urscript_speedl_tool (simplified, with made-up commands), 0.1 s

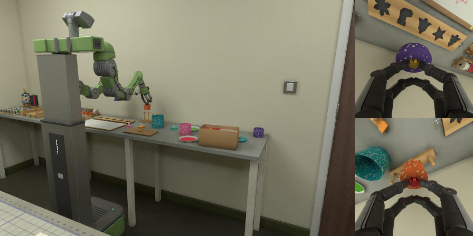R -258 350 2145, 30 93 21, -58 0 82, 19, tips 19 -17 146, 18 18 145, -18 5 141, -18 -5 141. L -563 321 2299, 3 93 37, -100 0 9, 19, tips 19 17 146, 18 -18 145, -18 -5 141, -18 5 141. Base. Camera 544, 0 22 97, 100 0 0

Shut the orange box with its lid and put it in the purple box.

right: speedl(in_tool([-0.001, -0.009, -0.002, 0.00, 0.00, 0.00]), a=5)
right: rq_move(246)
right: set_thumb([0.000, 0.000, 0.000])
right: set_index([0.000, 0.000, 0.000])
right: set_middle([0.000, 0.000, 0.000])
right: set_ring([0.000, 0.000, 0.000])
left: speedl(in_tool([0.005, -0.006, -0.007, 0.00, 0.00, 0.00]), a=5)
left: rq_move(247)
left: set_thumb([0.000, 0.000, 0.000])
left: set_index([0.000, 0.000, 0.000])
left: set_middle([0.000, 0.000, 0.000])
left: set_ring([0.000, 0.000, 0.000])
set_base([-0.003, -0.212, 0.00])
